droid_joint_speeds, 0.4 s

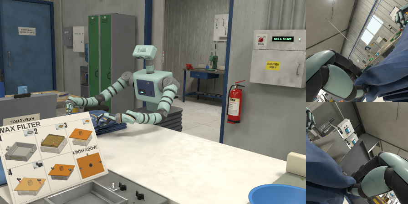R joints 58 28 -11 57 115 -47 -56, 739 -143 894, 50 55 -68, 46 49 74, 1, tips 13 29 106, 19 42 106, 5 43 106. L joints 54 27 -1 60 109 -55 -53, 729 179 890, 51 -53 -68, -47 50 -73, 11, tips 13 -27 104, 18 -50 105, 3 -50 105. Torso joints 175. Base. Camera 1838 1620 1386, -73 -66 -19, -67 74 3

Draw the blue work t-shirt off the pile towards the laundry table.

[0.00, 0.00, 0.00, 0.00, 0.00, 0.00, 0.00, 1.00, 0.000, 0.000, 0.000, 0.000, 0.000, 0.000, 0.000, 0.000, 0.000, -0.02, 0.00, -0.01, 0.05, -0.02, 0.02, 0.02, 1.00, 0.000, -0.011, 0.001, 0.000, 0.016, 0.001, 0.000, 0.015, 0.001, 0.000, 0.000, 0.000, 0.000]
